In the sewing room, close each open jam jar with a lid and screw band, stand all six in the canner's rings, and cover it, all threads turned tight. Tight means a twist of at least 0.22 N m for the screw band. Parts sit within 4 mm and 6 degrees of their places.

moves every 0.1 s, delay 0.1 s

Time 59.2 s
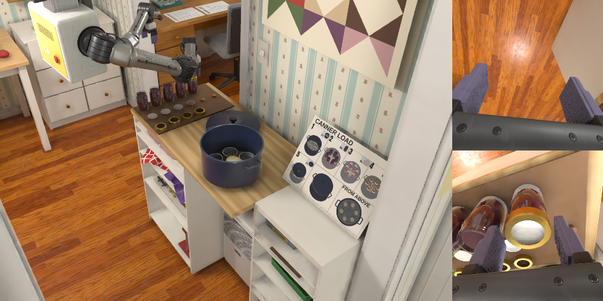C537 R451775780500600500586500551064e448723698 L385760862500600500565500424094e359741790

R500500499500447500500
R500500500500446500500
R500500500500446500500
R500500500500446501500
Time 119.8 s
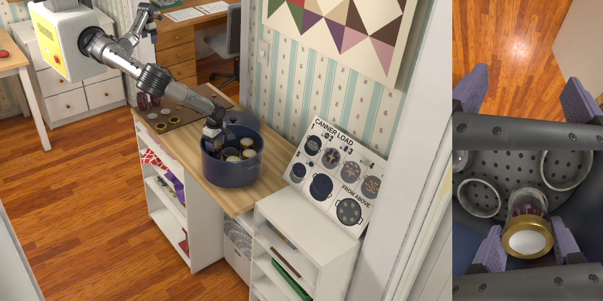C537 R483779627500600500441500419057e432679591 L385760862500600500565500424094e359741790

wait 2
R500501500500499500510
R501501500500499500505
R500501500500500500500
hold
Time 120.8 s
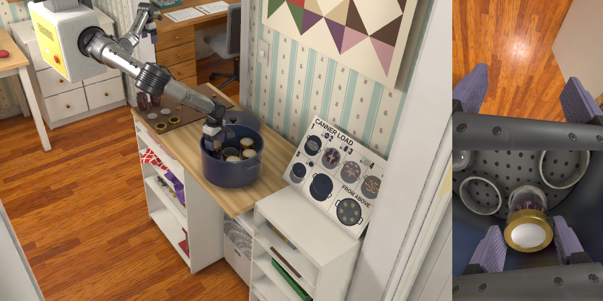C537 R483774627500600500441500419062e431676590 L385760862500600500565500424094e359741790

R480462530500491500500e488488492
R472479542500487500500
R467495550500485500500
R465503552500484501500
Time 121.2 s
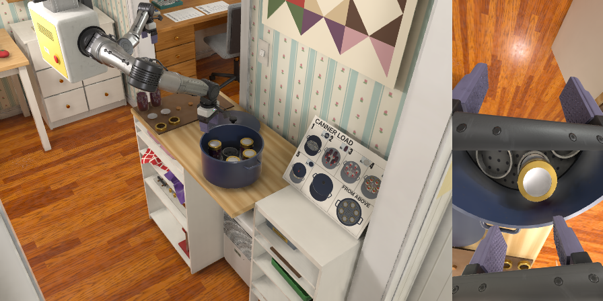C537 R476759638501600500452501412062e427671588 L385760862500600500565500424094e359741790

R465507551500484501500
R466509550500485500500
R466512551501485500503
R467513551501484500500
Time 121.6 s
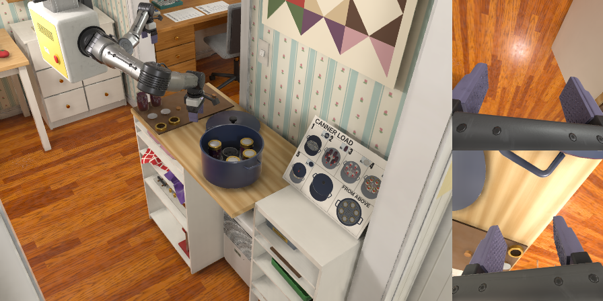C537 R461761660500600500473500404062e434679592 L385760862500600500565500424094e359741790

R466514550500484500500
R466514550500485500500
R466514550500485501500
R467513550500485500500e521541546
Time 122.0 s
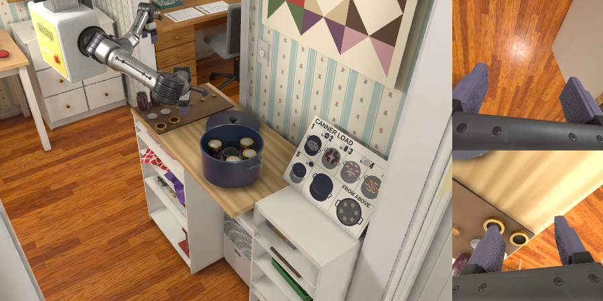C537 R447767682501600500496500400065e444696604 L385760862500600500565500424094e359741790

R467513550500485500500e518540550
R467513550500485500500
R466515550500485500500
R467517550500485500500
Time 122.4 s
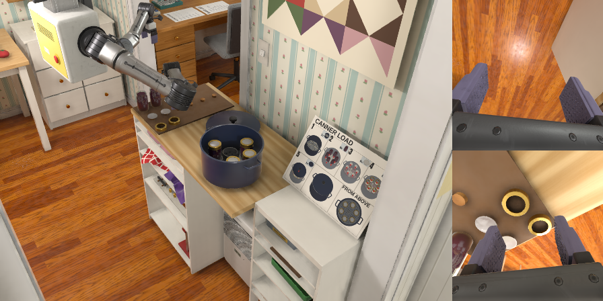C537 R433773704500600500519500402065e451714626 L385760862500600500565500424094e359741790

R470522544500486500500
R476530536501489500500
R484533523501492500500
R492530510
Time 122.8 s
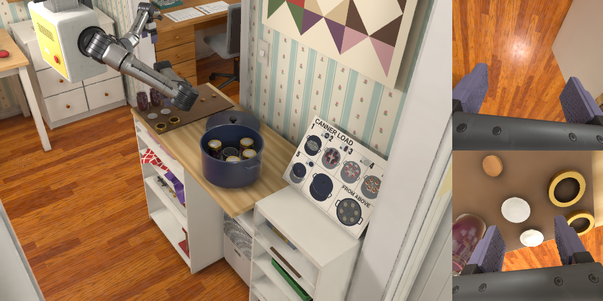C537 R421783723500600500538500408065e451729648 L385760862500600500565500424094e359741790

R498520502
R501509500500500500500
hold
hold
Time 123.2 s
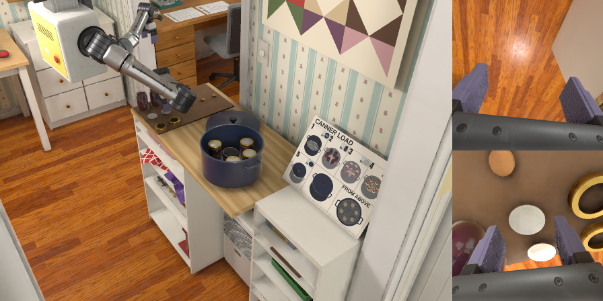C537 R419792726500600500541500409065e449733651 L385760862500600500565500424094e359741790

hold
R500507500
R500514500
R500516500
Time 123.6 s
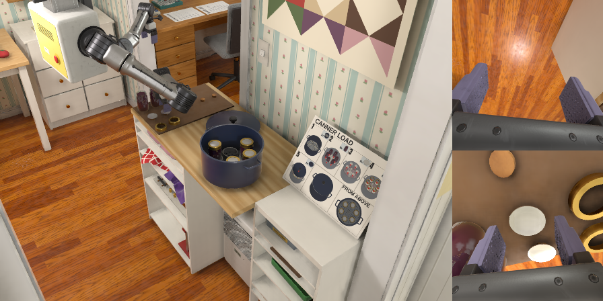C537 R419793726500600501541500409065e449734651 L385760862500600500565500424094e359741790

R500512500500500501481
R500506500
R500502500
hold
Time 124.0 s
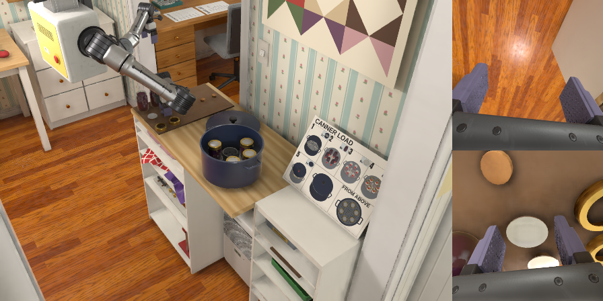C537 R419798726499600500541501409065e448735651 L385760862500600500565500424094e359741790

hold
hold
R500497500
R499484501500498500500
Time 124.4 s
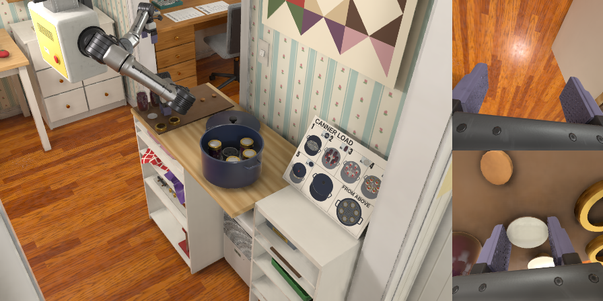C537 R419798726499600500541501409049e448735651 L385760862500600500565500424094e359741790

R499469503500495500495
R497455507500492499500
R493449511499489500500
R487453518499487500500
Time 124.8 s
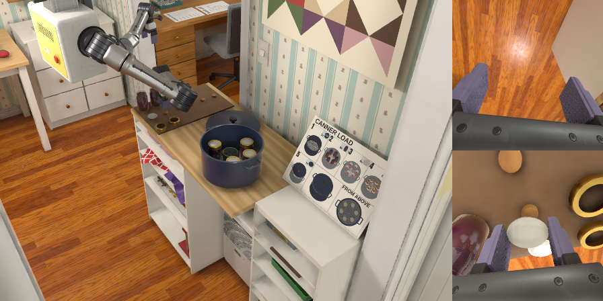C537 R418786728500600501547501412049e451731653 L385760862500600500565500424094e359741790

R482463526500487500500
R477480533500489500500
R474493536500490500500
R478500531500492500500
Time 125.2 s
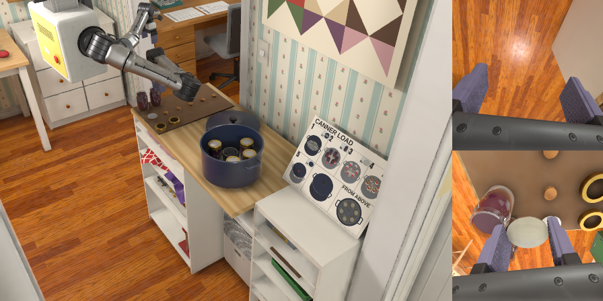C537 R411770738500600500563500422049e453728668 L385760862500600500565500424094e359741790

R485501522500494500500
R493501510
R498500503
hold
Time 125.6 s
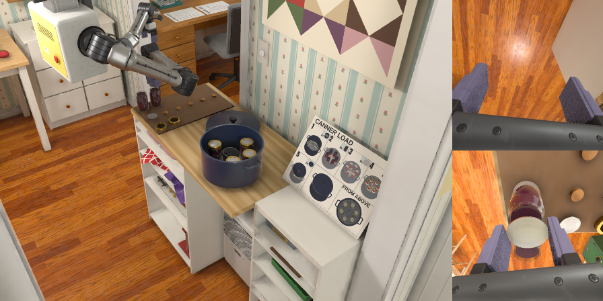C537 R404770748500600500569500428049e450730681 L385760862500600500565500424094e359741790

hold
R500509501
R499517501
R499516500
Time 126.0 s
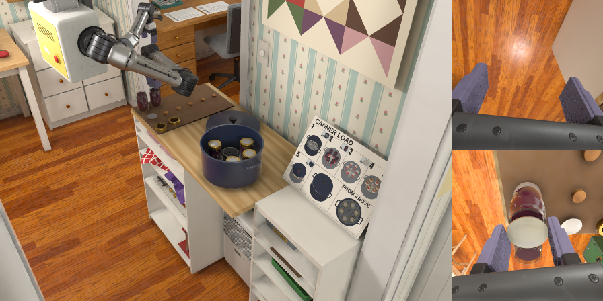C537 R404774748500600500569500428049e450731681 L385760862500600500565500424094e359741790

R500509500501500500515
hold
hold
hold
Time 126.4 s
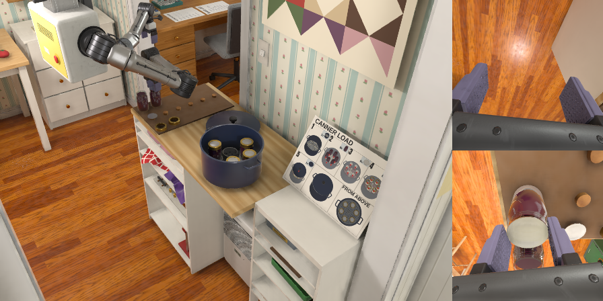C537 R404776748500600501569500428049e449732680 L385760862500600500565500424094e359741790

hold
hold
R501499498500499500500
R505492492500497500500
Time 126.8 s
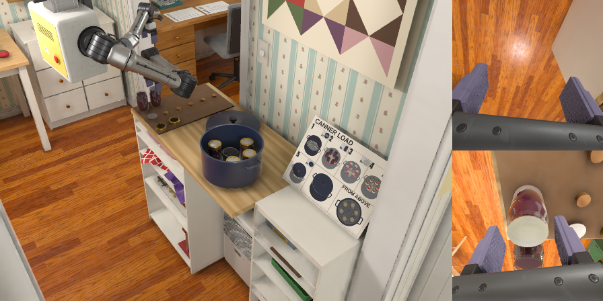C537 R404776748500600501569500428064e449732680 L385760862500600500565500424094e359741790

R512485483500495500500
R522489470500492500500
R528499460499489500500
R530511456499487500500
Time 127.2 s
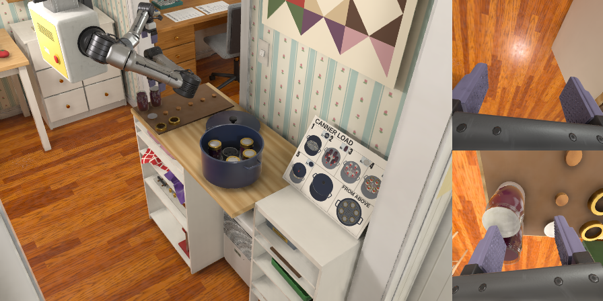C537 R411772739500600501576500435064e453728672 L385760862500600500565500424094e359741790

R529520457500487500500
R527527460500487500500
R526531463500488500500
R524531466500489500500
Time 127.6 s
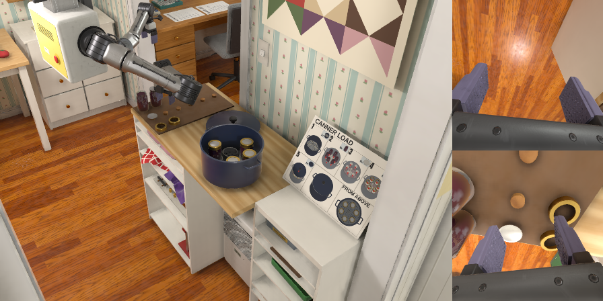C537 R423781721500600500587500451064e456722649 L385760862500600500565500424094e359741790

R520527470500490500500
R516521478500492500500
R511515485500495500500
R506508492500497500500
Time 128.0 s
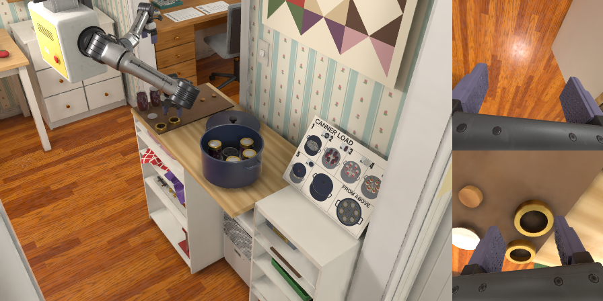C537 R430792709500600501593501463064e454719636 L385760862500600500565500424094e359741790

hold
hold
hold
hold
R500509501
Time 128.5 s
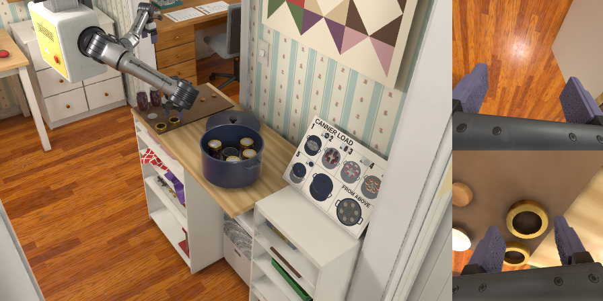C537 R431793708500600500594501465064e453718634 L385760862500600500565500424094e359741790

R499517502499500499500
R499519501
R499515500500500500460
R500509499500500500460
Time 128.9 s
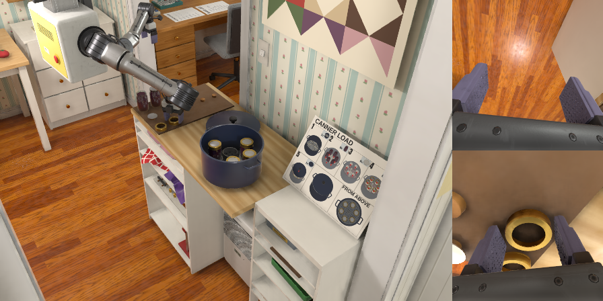C537 R431800708500600500594500465064e452721636 L385760862500600500565500424094e359741790

R500503500500500500460
hold
R500499500500500500490
R501500500500500500490
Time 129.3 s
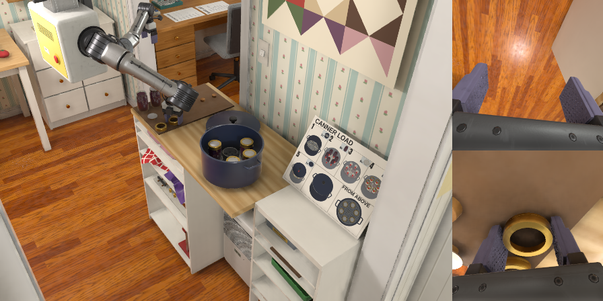C537 R431801708500600500594500465057e452722636 L385760862500600500565500424094e359741790

R500498501500500500490
R497486505500496500500
R492473511500491500500
R486465521500487500500
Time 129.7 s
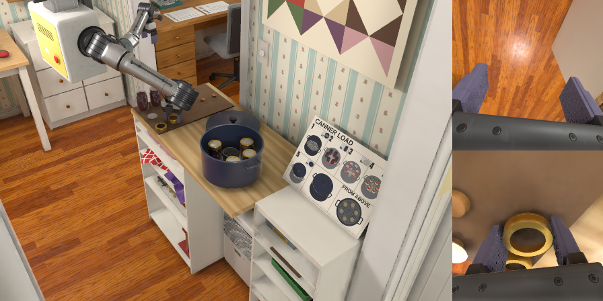C537 R430797710500600500595500469057e453721637 L385760862500600500565500424094e359741790

R479462531500485500500
R474463537500484500500
R473466539500483500500
R472470541499483500500
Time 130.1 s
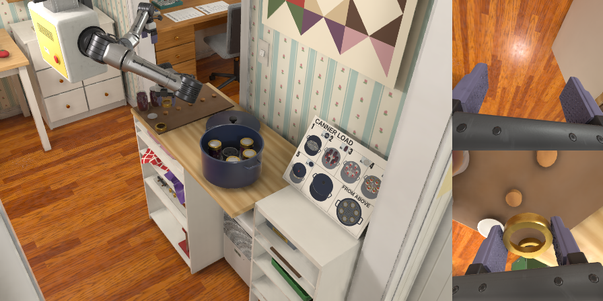C537 R421781723500600500600500491057e456720648 L385760862500600500565500424094e359741790

R470474542500484501500
R471482541500485501500
R474490537500486500500
R479495530500489500500
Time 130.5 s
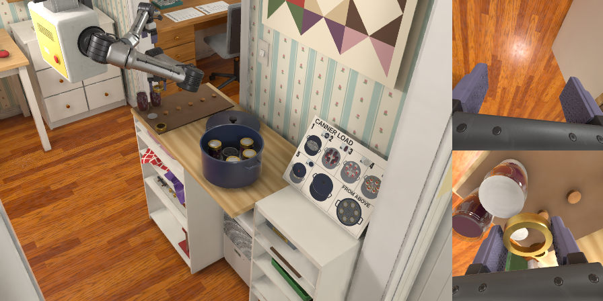C537 R409772741500600500599500515057e457720671 L385760862500600500565500424094e359741790

R485497521500493500500
R492498511
R498499504501499500500
R500500500
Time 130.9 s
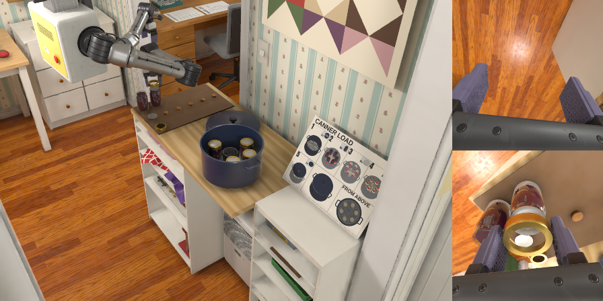C537 R404770748500600500597500524057e454721684 L385760862500600500565500424094e359741790

hold
R500501500
R500506500
R500512499
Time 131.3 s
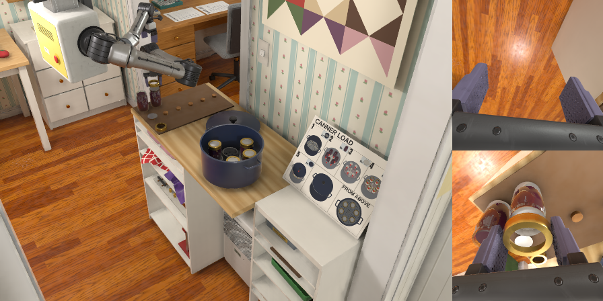C537 R404771749500600500597500524057e454721684 L385760862500600500565500424094e359741790

R500515499
R500514500
R500512500
R500510500
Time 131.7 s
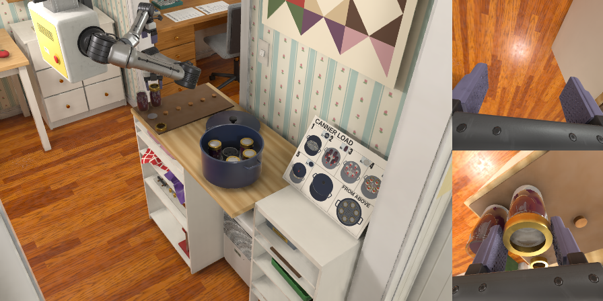C537 R404777748500600500597500524057e453723684 L385760862500600500565500424094e359741790

hold
hold
R500504499500523501500
R500504499500546501500e491520491
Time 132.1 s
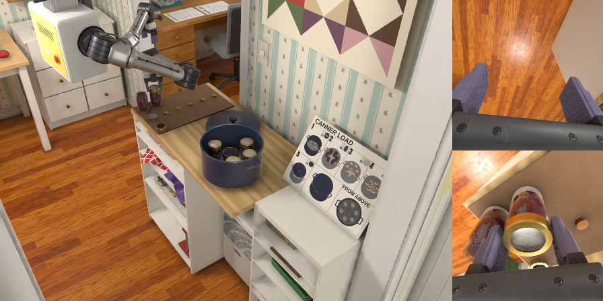C537 R404778748500600500598500521057e453724683 L385760862500600500565500424094e359741790

R500504499499556500500e489524489
R500504499499557500500e488523490
R500504499500556501500
R500504499500556500500
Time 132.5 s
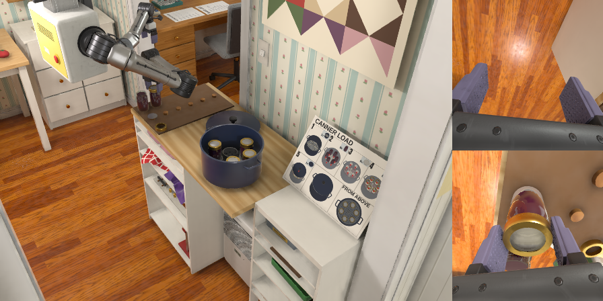C537 R404778748500600500582500443057e449732680 L385760862500600500565500424094e359741790

R500504499500557500500
R500504498500557500500
R500504498500557500500
R500504499500557500500e492511495
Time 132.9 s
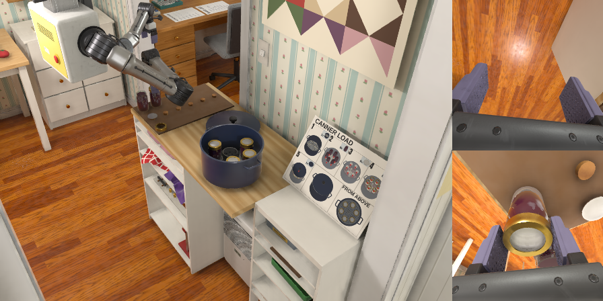C537 R404778748500600500514500401057e444740677 L385760862500600500565500424094e359741790

R500504499500557500500e499502498
R500504499500557500500e502498499
R499504499500556500500e498502498
R499504499500556500500e497504497
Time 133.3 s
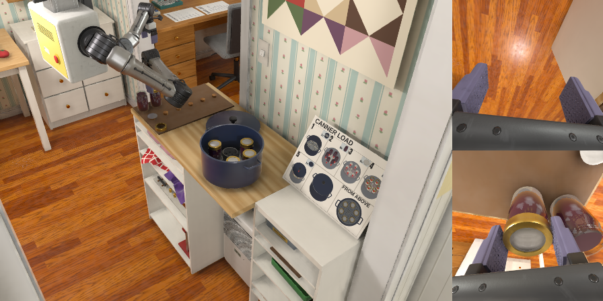C537 R404778748500600500436500423057e442742676 L385760862500600500565500424094e359741790

R499504499500557500500e499501499
R499504499500557500500e501499499
R499504499500557500500e500501499
R499504499500557500500e499502499
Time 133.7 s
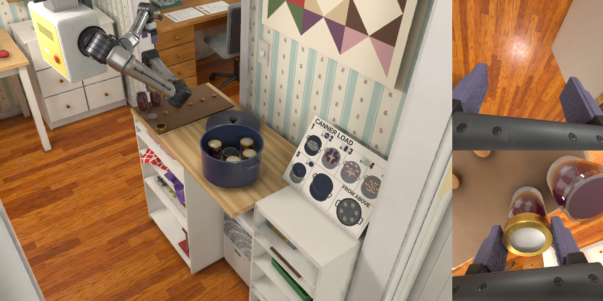C537 R404778748500600500400500506057e442743676 L385760862500600500565500424094e359741790

R500504499499557500500e498503499
R500504499499556500500e497503499
R499504499499556500500e498502499
R500504499499557500500e500499500
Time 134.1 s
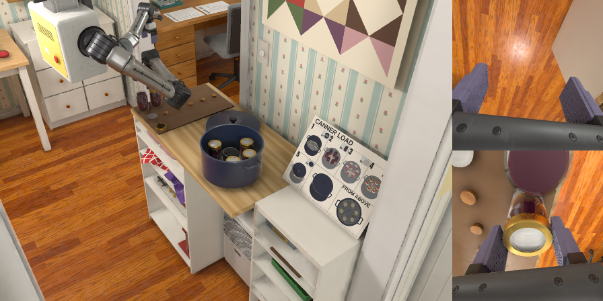C537 R404779748500600500429500571057e441743676 L385760862500600500565500424094e359741790

R500504499499557500500e501499501
R500504499499557500500e498503499
R500504499499557500500e498503499
R500504499499557500500e493507498
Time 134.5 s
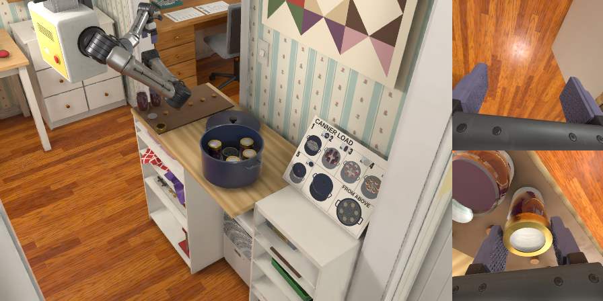C537 R404779748500600500505500600057e441743676 L385760862500600500565500424094e359741790

R500504499499556500500e486516496
R500504499499553500510e482520495
R500504499499534500507e487513496
hold
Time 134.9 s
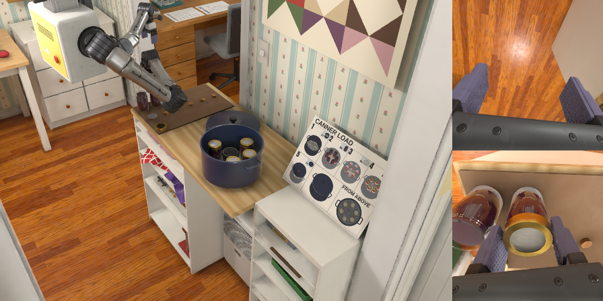C537 R404779748500600500573500568057e437749675 L385760862500600500565500424094e359741790

R500504499499503501500
hold
R500501499500500500500
R500497500500498500500
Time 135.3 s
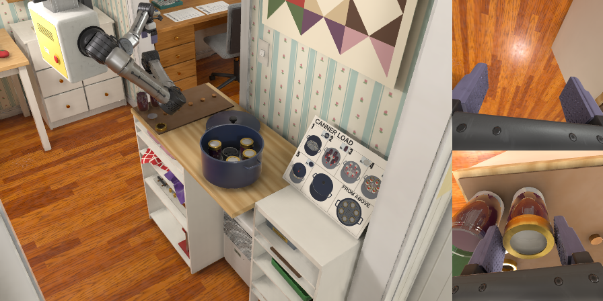C537 R404780748500600499577501564064e435750674 L385761862500600500565500424094e359741790

R500489500500492500500
R501482501500483500500
R501486501500468500500
R501495500500455500500
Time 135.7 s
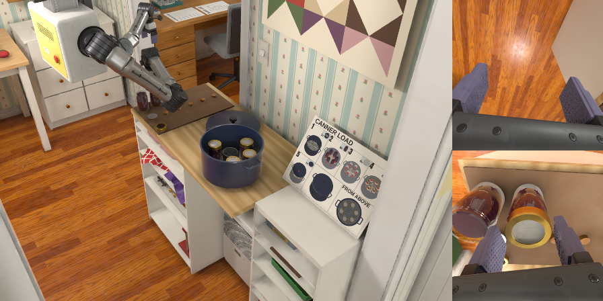C537 R404774748500600500557500582064e439746677 L385760862500600500565500424094e359741790

R500500500500449500500
R500500500500448501500
R500500500500448501500
R500500500500447500500
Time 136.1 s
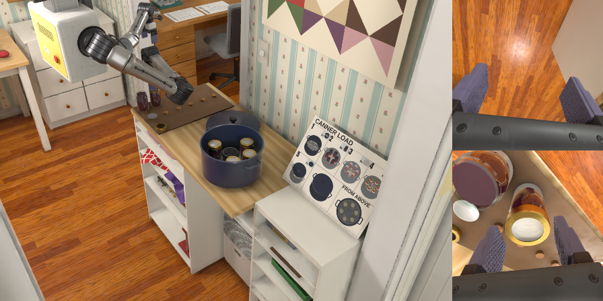C537 R404774748500600499493501600064e444739678 L385760862500600500565500424094e359741790

R500500500500447500500
R500500500500448501500
R500500500500448501500
R500500500501448500500e511479507
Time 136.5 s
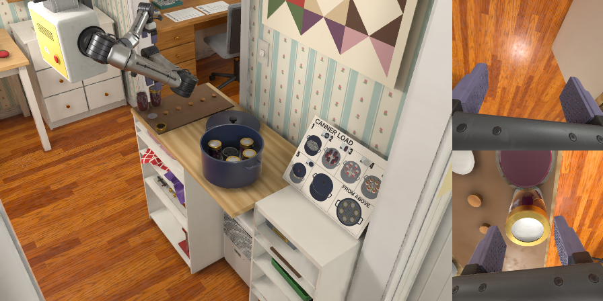C537 R404775748500600499425500566064e449732680 L385760862500600500565500424094e359741790

R500500500500448500500
R501499500500447500500
R500499500500447501500
R500500500500451501500
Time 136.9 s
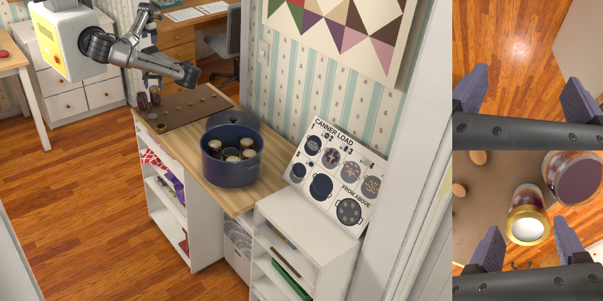C537 R404774748500600500400500493064e453723684 L385760862500600500565500424094e359741790

R500500500500470500500
R500500500500489500500
hold
hold
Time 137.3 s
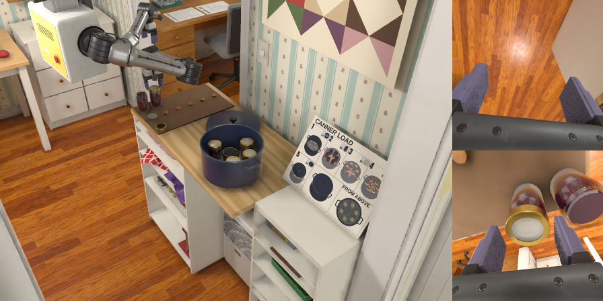C537 R404774748500600500410500457064e455719685 L385760862500600500565500424094e359741790

R500508500
R500516500500500500460
R499513500500500500460
R500504500501500500460
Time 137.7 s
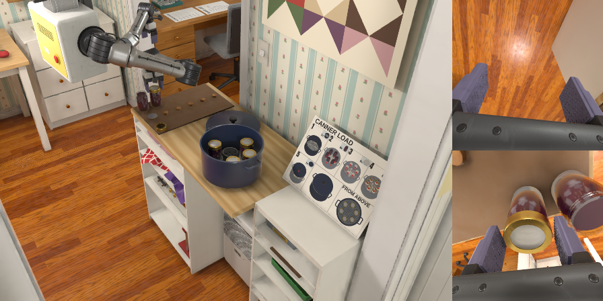C537 R404779748500600499410500457064e454721685 L385760862500600500565500424094e359741790

hold
R500500500500500500460
R500500500500500500490
R500500500500504500490
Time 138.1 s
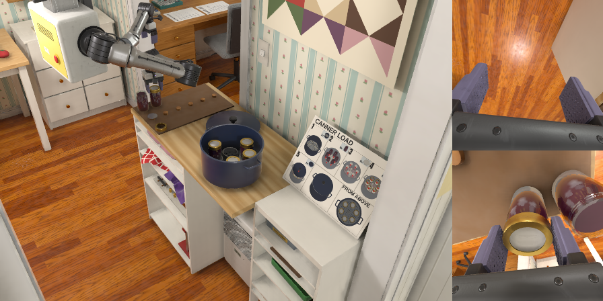C537 R404779748500600500410500457057e454721684 L385760862500600500565500424094e359741790

R500503500500522500490
R499506499499541500500
R499508499499551500500
R499511498499553500500
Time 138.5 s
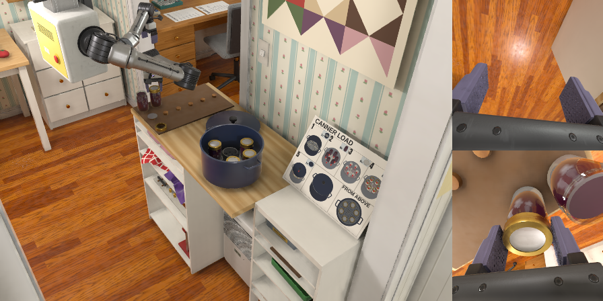C537 R404779748500600500400500497057e453725683 L385760862500600500565500424094e359741790

R499513498500553500500e490521491
R498513497499553500500
R498512497499553500500
R498513496499553500500
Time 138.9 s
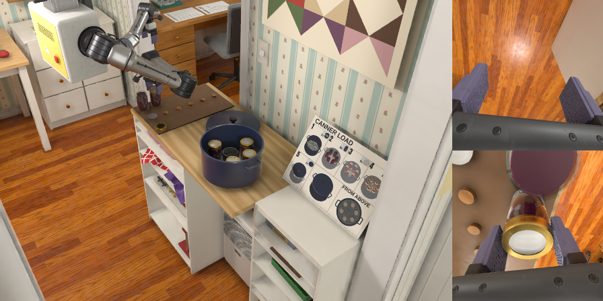C537 R404780748500600500427500568057e449733680 L385760862500600500565500424094e359741790

R498513496499554500500
R498513496498554500500
R498513496498553500500
R498513496499553500500
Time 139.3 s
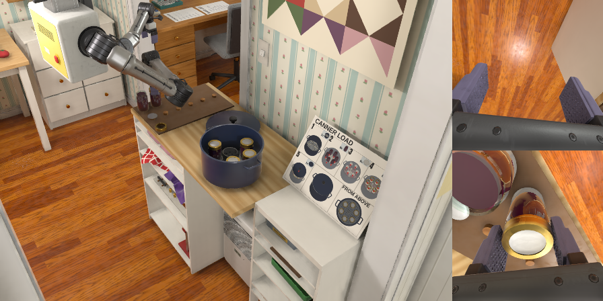C537 R404780748500600500497500600057e443741676 L385760862500600500565500424094e359741790

R498513496499553500500
R498513497499550500500
R498513497498533500500e487513495
hold
